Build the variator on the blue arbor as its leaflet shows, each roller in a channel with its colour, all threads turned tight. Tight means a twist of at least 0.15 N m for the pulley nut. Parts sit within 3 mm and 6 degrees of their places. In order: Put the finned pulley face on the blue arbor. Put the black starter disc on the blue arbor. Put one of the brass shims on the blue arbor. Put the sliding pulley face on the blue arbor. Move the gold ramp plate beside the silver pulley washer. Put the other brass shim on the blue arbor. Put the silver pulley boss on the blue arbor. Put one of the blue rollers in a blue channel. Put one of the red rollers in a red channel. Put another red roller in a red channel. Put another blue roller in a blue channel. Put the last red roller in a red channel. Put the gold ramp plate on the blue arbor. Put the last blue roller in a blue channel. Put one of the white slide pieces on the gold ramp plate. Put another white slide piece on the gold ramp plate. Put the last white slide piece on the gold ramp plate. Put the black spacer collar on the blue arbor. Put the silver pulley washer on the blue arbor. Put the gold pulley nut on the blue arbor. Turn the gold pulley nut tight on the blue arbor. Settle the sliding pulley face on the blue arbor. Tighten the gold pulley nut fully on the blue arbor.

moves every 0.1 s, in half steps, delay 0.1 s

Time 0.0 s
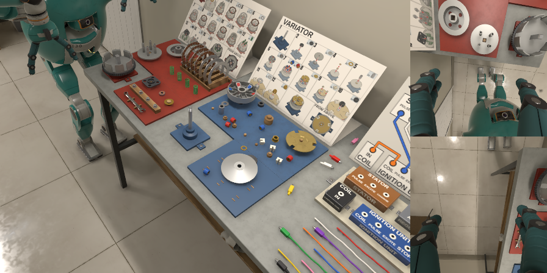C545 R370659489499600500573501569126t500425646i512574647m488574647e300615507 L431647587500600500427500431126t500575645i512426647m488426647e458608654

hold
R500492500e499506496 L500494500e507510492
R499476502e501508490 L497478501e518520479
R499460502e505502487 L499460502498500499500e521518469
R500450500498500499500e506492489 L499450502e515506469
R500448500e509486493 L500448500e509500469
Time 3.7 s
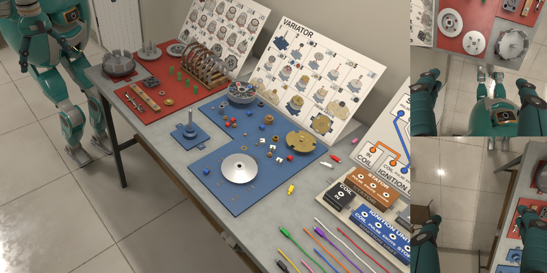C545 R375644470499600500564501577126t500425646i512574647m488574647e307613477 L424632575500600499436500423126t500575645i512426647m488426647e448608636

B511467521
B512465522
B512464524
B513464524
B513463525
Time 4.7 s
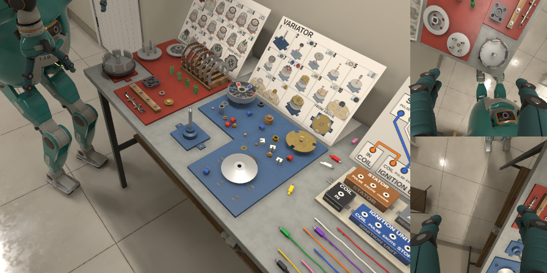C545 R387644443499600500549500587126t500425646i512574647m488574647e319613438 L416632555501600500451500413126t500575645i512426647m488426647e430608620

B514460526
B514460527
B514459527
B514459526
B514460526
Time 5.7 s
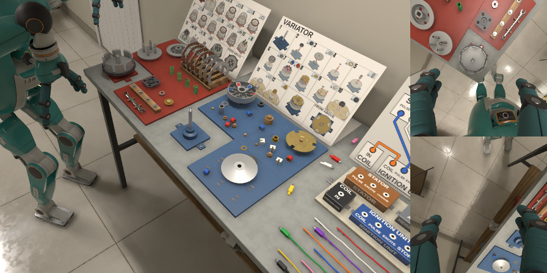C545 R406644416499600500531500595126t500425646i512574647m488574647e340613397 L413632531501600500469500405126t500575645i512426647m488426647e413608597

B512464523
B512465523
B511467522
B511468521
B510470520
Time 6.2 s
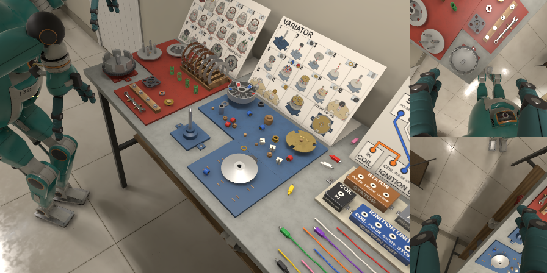C545 R416644405499600500523500597126t500425646i512574647m488574647e352613381 L413632521501600500477500403126t500575645i512426647m488426647e407608587

B510471519
B509472518
B508474517
B508476516
B508478514
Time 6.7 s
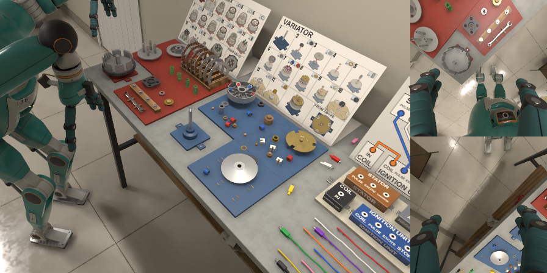C545 R425645397499600500516500599126t500425646i512574647m488574647e362613368 L413632512501600500484500401126t500575645i512426647m488426647e403608577

B507480513
B506482512
B505484511
B504486509
B504488508
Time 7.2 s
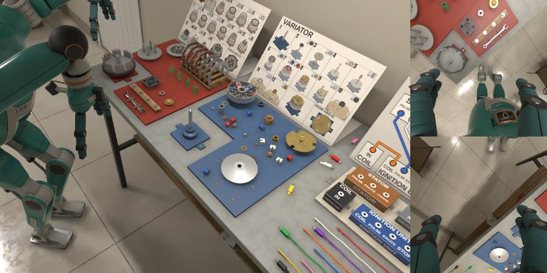C545 R431644392499600500511500599126t500425646i512574647m488574647e370613360 L414632506501600500489500401126t500575645i512426647m488426647e401608571

B503490506
B502493505
B502495503
B501497502
B501498501
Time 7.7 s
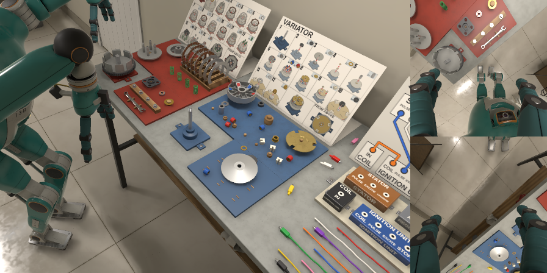C545 R434644390499600500509500600126t500425646i512574647m488574647e374613356 L414632504501600500491500400126t500575645i512426647m488426647e399608568

B502498502
B504495505
B507492508
B510488511
B513485514
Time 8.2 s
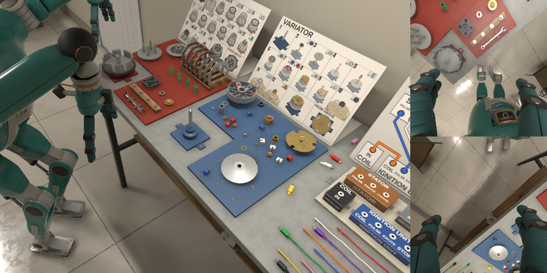C545 R436644390500600499508501600126t500425646i512574647m488574647e377613355 L415632503501600500493500400126t500575645i512426647m488426647e400608567

B515482517
B517480520
B519478523
B522475525
B524473527
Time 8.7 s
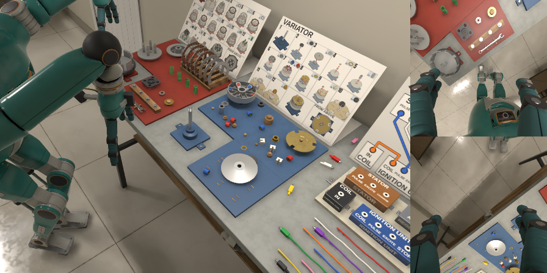C545 R450644388500600499501501600126t500425646i512574647m488574647e393613350 L421632500501600500499500400126t500575645i512426647m488426647e401608563

B525471529
B527469531
B529467532
B531465534
B532464536
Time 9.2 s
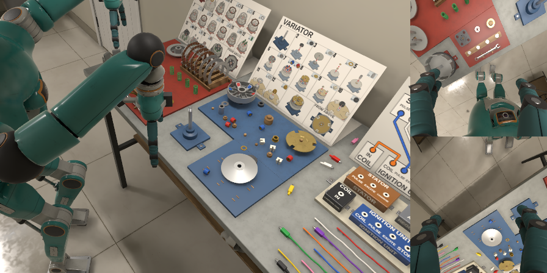C545 R471644387500600499490501599126t500425646i512574647m488574647e419613343 L430632495501600500511500401126t500575645i512426647m488426647e403608555

B532463537
B533463537
B534462538
B534462538
B534461539
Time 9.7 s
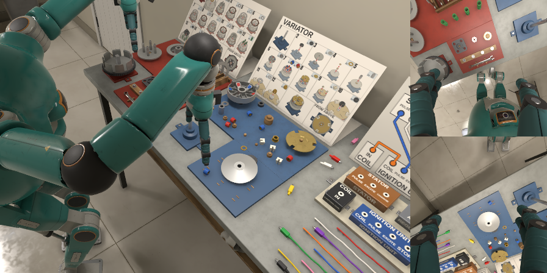C545 R499644390500600499476500597126t500425646i512574647m488574647e453613338 L443632491501600500524500403126t500575645i512426647m488426647e408608547

B534462538
B534462538
B534462537
B533463537
B532465536
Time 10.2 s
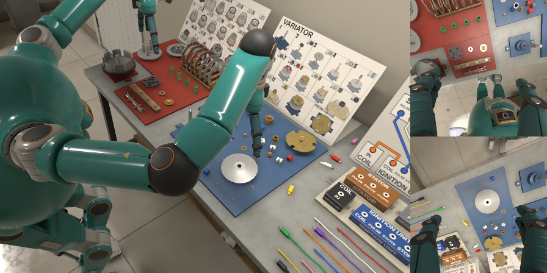C545 R526644396500600499462500593126t500425646i512574647m488574647e488613339 L457632489501600500538500407126t500575645i512426647m488426647e414608539

B530466534
B529467533
B527469531
B525471529
B524473527
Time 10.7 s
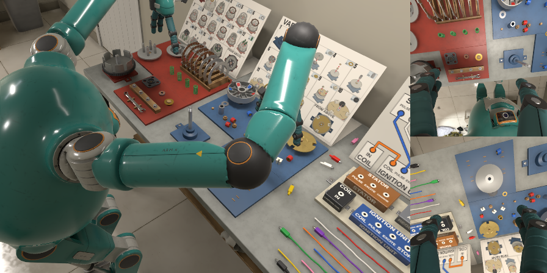C545 R550644405500600499451500587126t500425646i512574647m488574647e519613344 L469632488501600500549500413126t500575645i512426647m488426647e420608533

B522475525
B519477522
B517480519
B515483517
B512485514
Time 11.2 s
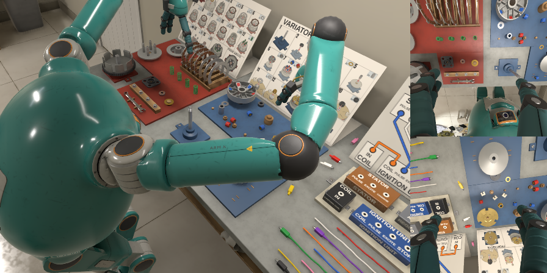C545 R566645413500600499443500582126t500425646i512574647m488574647e540613350 L477632489501600500557500418126t500575645i512426647m488426647e425608529

B510488511
B507492508
B504495506
hold
hold
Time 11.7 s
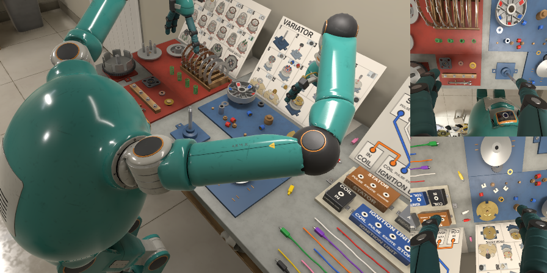C545 R572645418500600499440500580126t500425646i512574647m488574647e549613353 L481632489500600500560500420126t500575645i512426647m488426647e427608527

hold
hold
hold
R505500480e496494482 L510504482500506500500t500496500i500502500m500502500e509490493
R511502457e491488459 L521508463503512499500t500491503i500507502m500507502e516478484
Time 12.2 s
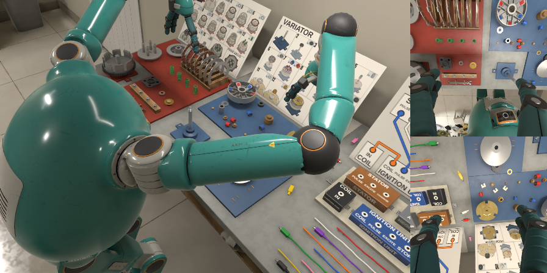C545 R572645418500600499440500580126t500425646i512574647m488574647e549613353 L481632489501600500560500420126t500575645i512426647m488426647e427608527

R518506428e486494436 L534516438503516499500t500497500i500503500m500503500e531464472
R523512404 L545526418503516499500t500492502i500506502m500506502e543458462
R528520389 L553532406503516499500t500480504i500515504m500515504e565470453
R530524383 L558534399503514497500t500499500i500502500m500502500e582488448
R527530391 L561534398501514496500t500491501i500508501m500508501e586496441
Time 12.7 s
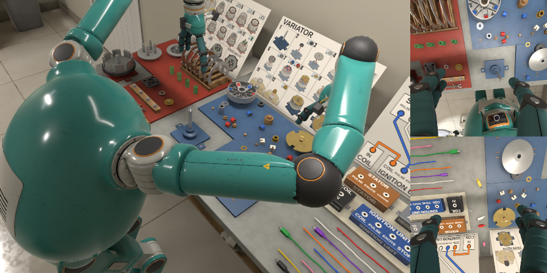C545 R577648394500600500440500580126t500425646i512574647m488574647e545613335 L492638469501600503548502412104t500559649i512438650m488438650e437600518

R523540404 L559536398501516496500t500507497i500494498m500494498
R517540427 L559538398501516498500t500509497i500493498m500493498
R512530453 L559538398501516498500
R506518477 L557546403503516497500i500496498m500496498
L555558409503516497500
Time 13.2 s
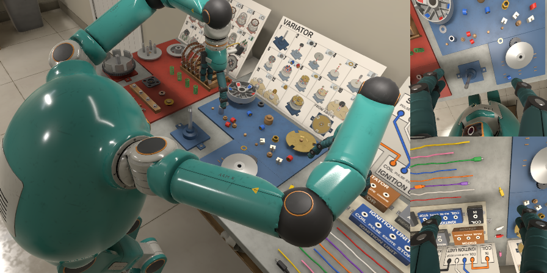C545 R582657374499600499440500580126t500425646i512574647m488574647e537616318 L509648441504600504534503406119t500568646i512432648m488432648e460601500

L550572416501516496500
L543586424501514496500
L539594431501514496500
L537596437501516498500
R500500500501500498500 L535594440501516498500e531546441
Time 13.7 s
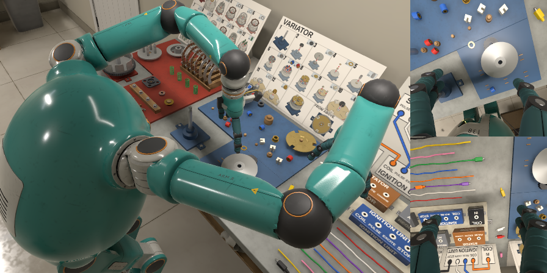C545 R582657374499600499440500580126t500425646i512574647m488574647e537616318 L521670420506600506521505402122t500570646i512431647m488431647e475611480

L531584447501516496500
R500500500500500500500 L524566460501516496500
L518546472501514496500
L509524486501508498500
hold
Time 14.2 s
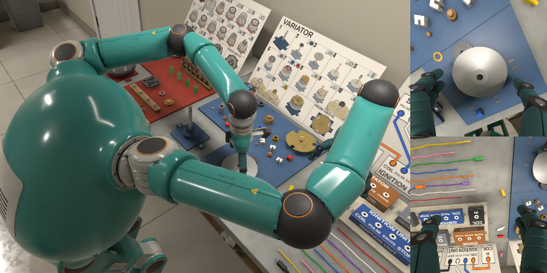C545 R582657374500600499440501580126t500425646i512574647m488574647e537616318 L528688409508599507507507400122t500570646i512431647m488431647e482621466

hold
hold
L501508503
L503516503500502500500
L503520503
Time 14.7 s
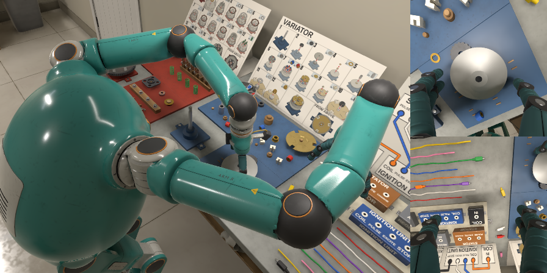C545 R582657374500600499440500580126t500425646i512574647m488574647e537616318 L528689409509599507507506400122t500570646i512431647m488431647e482622466

L501520503
L501516503
L502510501
hold
L500502500
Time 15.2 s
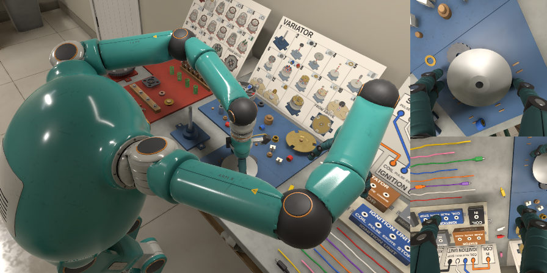C545 R582657374500600499440500580126t500425646i512574647m488574647e537616318 L528693409509599507506506400122t500570646i512431647m488431647e482625466

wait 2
Lt500495500i500504500m500504500
Lt500494500i500505500m500505500
L498500499i500505500m500505500
Lt500497500i500505500m500505500
Lt500503500i500505500m500505500
Li500505500m500505500
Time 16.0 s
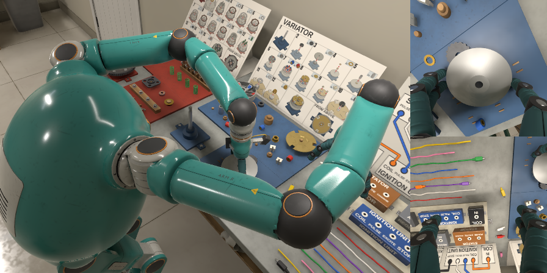C545 R582657374500600499440500580126t500425646i512574647m488574647e537616318 L528694409509599507506506400109t500565646i512438647m488438647e482625466

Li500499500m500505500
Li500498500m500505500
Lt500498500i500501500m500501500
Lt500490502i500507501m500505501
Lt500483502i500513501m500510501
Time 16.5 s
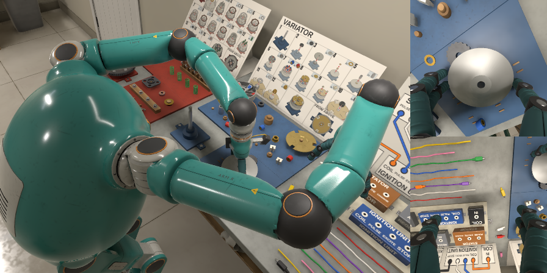C545 R582657374500600499440500580126t500425646i512574647m488574647e537616318 L528694409509599507506506400110t500567646i512440647m488442646e482625466

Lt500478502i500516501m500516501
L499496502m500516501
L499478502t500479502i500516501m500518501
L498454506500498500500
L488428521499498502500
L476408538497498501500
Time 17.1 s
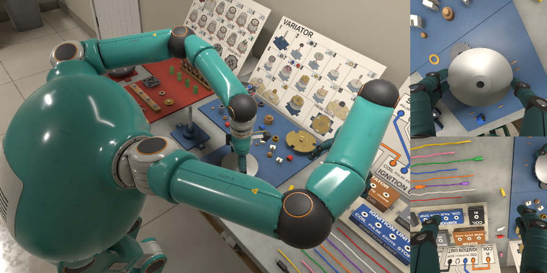C545 R582657374500600499440500580126t500425646i512574647m488574647e537616318 L528689410509599507507506400105t500564646i512442647m488443647e482622467

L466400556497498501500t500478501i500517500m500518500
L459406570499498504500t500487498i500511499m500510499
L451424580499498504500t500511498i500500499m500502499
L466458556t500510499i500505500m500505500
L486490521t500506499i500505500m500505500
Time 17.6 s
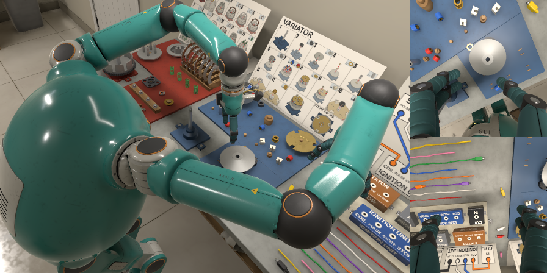C545 R582657374500600499440500580126t500425646i512574647m488574647e537616318 L518665425507600505508504400063t500542647i512461647m488463647e473609484

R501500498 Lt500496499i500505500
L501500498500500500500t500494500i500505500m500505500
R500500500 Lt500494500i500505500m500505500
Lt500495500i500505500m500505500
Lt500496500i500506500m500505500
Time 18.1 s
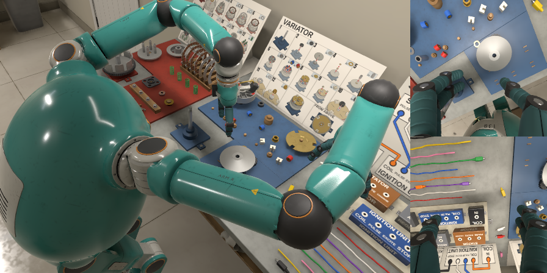C545 R582657374500600499440500580126t500425646i512574647m488574647e537616317 L517663428507600505509504400061t500545646i512466647m488469647e472609487

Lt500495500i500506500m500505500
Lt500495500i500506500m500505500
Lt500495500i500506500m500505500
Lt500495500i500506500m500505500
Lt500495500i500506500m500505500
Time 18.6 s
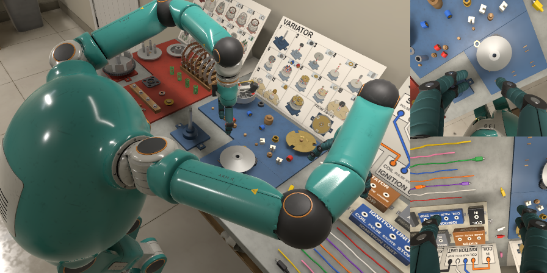C545 R582657374500600499440500580126t500425646i512574647m488574647e537616318 L517663428507600505509504400046t500538646i512475647m488476647e472609487

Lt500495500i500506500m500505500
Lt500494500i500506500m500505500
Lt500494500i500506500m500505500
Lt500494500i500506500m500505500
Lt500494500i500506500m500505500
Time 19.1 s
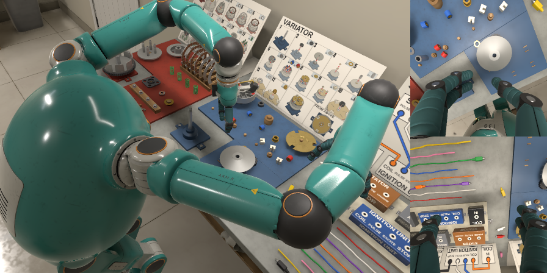C545 R582657374500600499440500580126t500425646i512574647m488574647e537616318 L517663428507600505509504400030t500530646i512483647m488483647e472609487

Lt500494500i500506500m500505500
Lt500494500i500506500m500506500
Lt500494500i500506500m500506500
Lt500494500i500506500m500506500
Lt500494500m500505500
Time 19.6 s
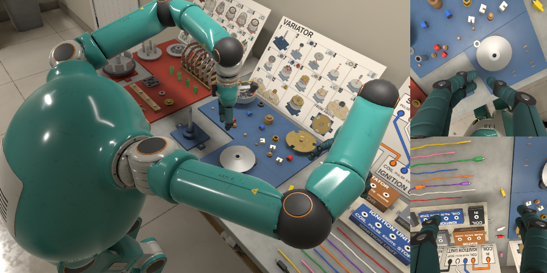C545 R582657374500600499440500580126t500425646i512574647m488574647e537616318 L517663428507600505509504400014t500522646i512491647m488491647e472609487

Lt500494499i500503499
Lt500494500i500499500m500499500
L506504496500502500500t500504500i500485500m500486500
L512510489500506500500t500514500i500478500m500478500
L521524482498510499500t500523500i500476500m500473500
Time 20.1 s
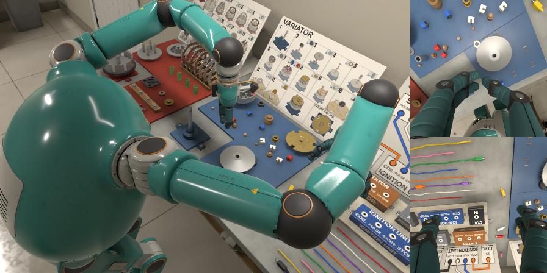C545 R582657374500600499440500580126t500425646i512574647m488574647e537616318 L517664428507600505508504400005t500514646i512493647m488492647e472609487

L530536474498510499500t500527500i500472500m500471500
L531552471498510499500t500528500i500469500m500470500
L528564474499510497500t500527499i500468499m500470499
L522570480499512497500t500525500i500473499m500472499
L516568484499512497500t500516500i500481499
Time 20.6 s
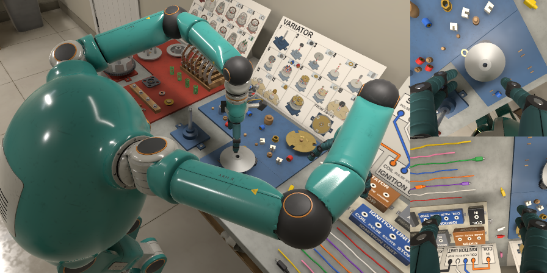C545 R582657374500600499440501580126t500425646i512574647m488574647e537616318 L524675421508600503499503400085t500552646i512451648m488450648e477616481

L510556491499510497500t500511499
L506542494498510499500t500506499
L503524497498508499500i500498500
L503510499t500501500
Lt500499500
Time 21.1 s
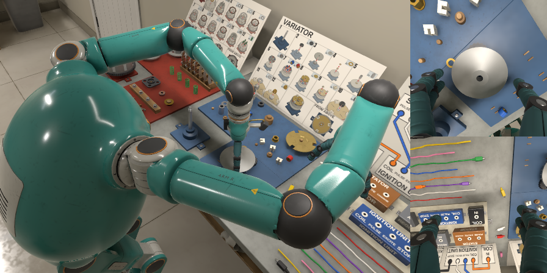C545 R582657374500600499440500580126t500425646i512574647m488574647e537616318 L527688419509600501489502401122t500571645i512432647m488432647e479624479

hold
hold
L500506500
L501514498
L501520498
L501520498
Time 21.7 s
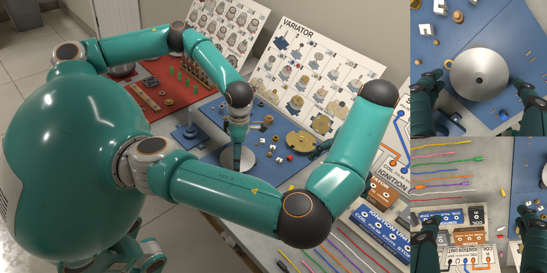C545 R582657374500600499440500580126t500425646i512574647m488574647e537616318 L527690418509600501489502401122t500570645i512431647m488432647e479625479

L502518501
L502512501
L500508500
hold
hold
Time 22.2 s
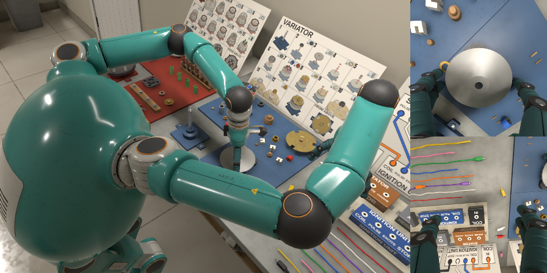C545 R582657374500600499440500580126t500425646i512574647m488574647e537616318 L527694418509600501489502401122t500570645i512431647m488432647e480628478

Lt500499500m500501500
L501498503t500495500i500505500m500505500
Lt500495500
Lt500496500m500504500
Lt500497500i500504500m500504500
Lt500502500i500504500m500504500
Lt500503500i500504500m500504500
Li500504500m500504500
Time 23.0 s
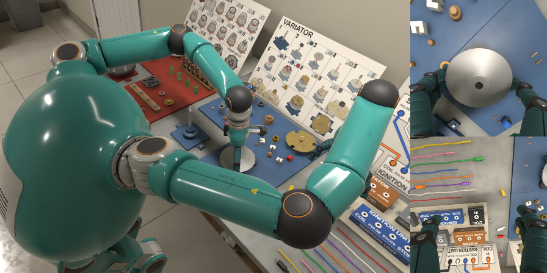C545 R582657374500600499440500580126t500425646i512574647m488574647e537616318 L527694419509600501489502401110t500565645i512438647m488439647e480628479

Li500504500m500499500
Li500504500
Lt500496500i500501500m500501500
Lt500489502i500505501m500508501
Lt500482502i500511501m500513501
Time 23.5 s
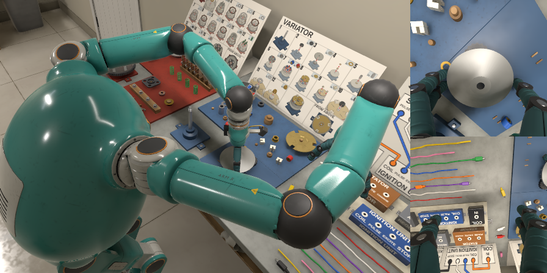C545 R582657374500600499440500580126t500425646i512574647m488574647e537616318 L528694419509600501489502401109t500566645i512441647m488440647e480628479

Lt500479502i500516501m500515501
hold
Lt500479502i500517501m500516501
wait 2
L499480502
L497456503502498501500
L488430517
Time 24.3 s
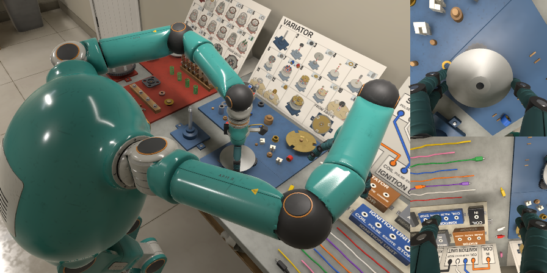C545 R582657374500600499440500580126t500425646i512574647m488574647e537616318 L527691419509600501489502401104t500564646i512442647m488443647e480627479

L479412531499498502500
L468400548499498504500
L461402558
L452418572501498503500
L443436584501496503500e442462577
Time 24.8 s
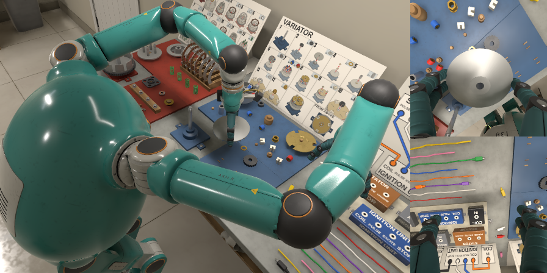C545 R582657374500600499440500580126t500425646i512574647m488574647e537616318 L520668430508600501491502400104t500564646i512442647m488443647e473615488

L438458595499496504500e432476587
L434476600499498504500
L431490603501498504500
L432490604501498504500
L432492604501498504500
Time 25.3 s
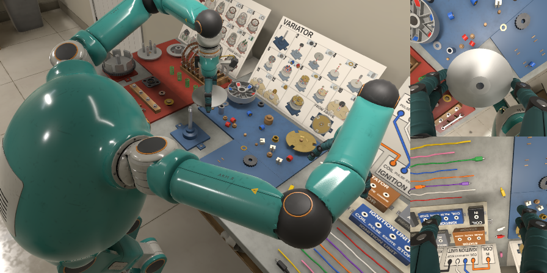C545 R582657374500600499440500580126t500425646i512574647m488574647e537616317 L502659456506600501494501400104t500564646i512442647m488443647e455610511

L432492604501498504500e401506565
L431492603e393506558
L431492601501498504500e393506548
L433490602e390506538
L433492602499498504500e391508528
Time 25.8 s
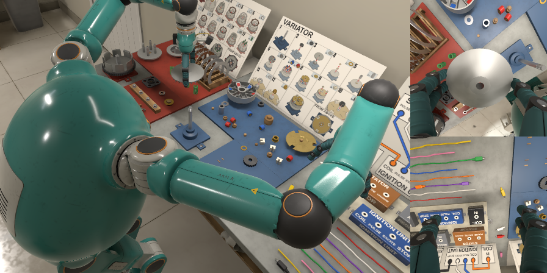C545 R582657374500600499440500580126t500425646i512574647m488574647e537616317 L484657484503600501495501400104t500564646i512442647m488443647e428612528

L437492597501496504500e401508519
L443494586e415506509
L456496565501498503500e434502502
L470498545499498502500
L486498523
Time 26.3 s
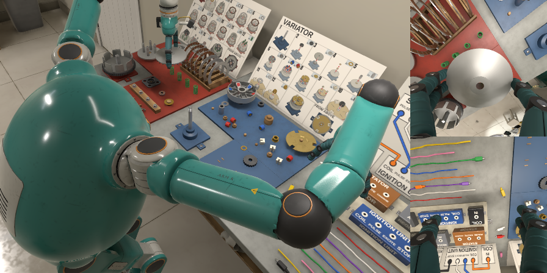C545 R582657374500600499440500580126t500425646i512574647m488574647e537616318 L469656506501600501497501400104t500564646i512442647m488443647e402614533

hold
L502498501502500501500
hold
hold
hold
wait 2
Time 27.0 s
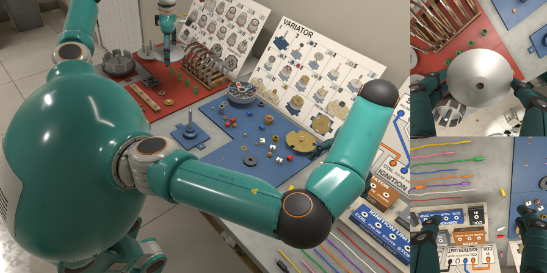C545 R582657374500600499440500580126t500425646i512574647m488574647e537616318 L468656508500600501498501400104t500564646i512442647m488443647e399614533

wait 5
R485504514500492500500t500504500i500496500m500496500
R469510529500486500500t500512500i500488500m500488500
R449518550500484500500
R433526566500482500500t500510499i500490499m500490499
R421532576500482500500t500507499i500490499m500490499
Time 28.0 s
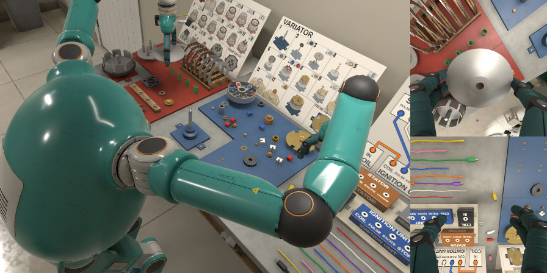C545 R574660382500600499432501574109t500436646i512562647m488562647e538616318 L468656508500600501498501400104t500564646i512442647m488443647e400614533

R416534583502482501500t500506500i500489500m500489500
R414542583502482501500t500506500i500488500m500488500
R418554579499482502500t500506500i500487498m500487498e529510550
R425568571499482502500t500507500i500488494m500488494e529512552
R433580566502482501500t500508500i500487488m500487488
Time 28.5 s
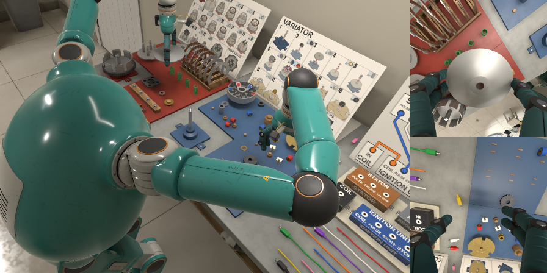C545 R552672403500600499421501561082t500446645i512545645m488545645e544618328 L468656508500600501498501400104t500564646i512442647m488443647e400614533

R443588554502482501500t500509499i500489486m500489486
R453586545502482501500t500509495i500496493m500496493
R465566534502484501500t500509492i500498495m500498495
R475546523502484501500t500510489
R487524513500490500500t500505493
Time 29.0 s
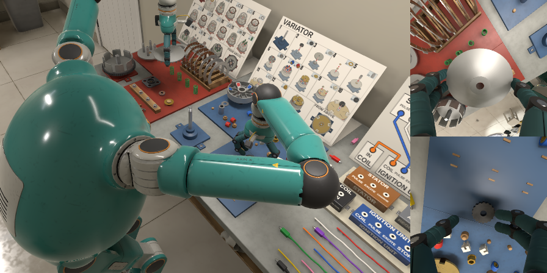C545 R539692416500600500412500547056t500460640i512533632m488533632e551626342 L468656508500600501498501400104t500564646i512442647m488443647e400614533

R497508503500496500500t500503494
R500500500t500502496
Rt500503498i500499499m500499499
Rt500500501i500500499m500500499
R499508497t500501499
